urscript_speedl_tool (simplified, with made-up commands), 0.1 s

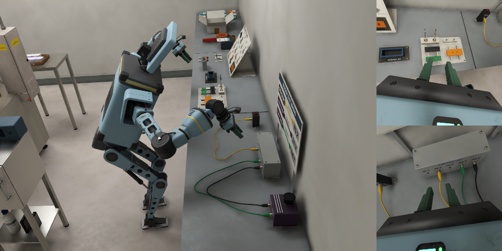R 177 1007 1355, 59 81 -2, -4 1 -100, 32. L -73 909 2097, 64 74 -23, -35 0 -94, 32. Base. Camera 1163, -5 57 82, 100 9 0

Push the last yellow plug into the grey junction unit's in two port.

right: speedl(in_tool([-0.001, -0.002, -0.092, 0.00, 0.00, 0.00]), a=5)
right: rq_move(181)
left: speedl(in_tool([0.000, 0.000, 0.000, 0.00, 0.00, 0.00]), a=5)
left: rq_move(181)
set_base([0.000, 0.000, 0.00])
